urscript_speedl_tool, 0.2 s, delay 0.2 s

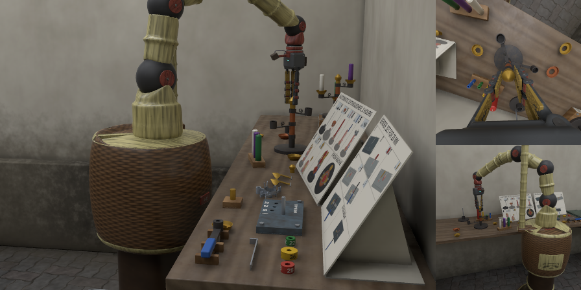R 290 291 2108, -1 100 0, -29 0 96, 30. Camera 499, 0 22 98, 100 1 0

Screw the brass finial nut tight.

speedl(in_tool([0.000, 0.000, 0.000, 0.00, 0.01, 1.93]), a=5)
rq_move(218)
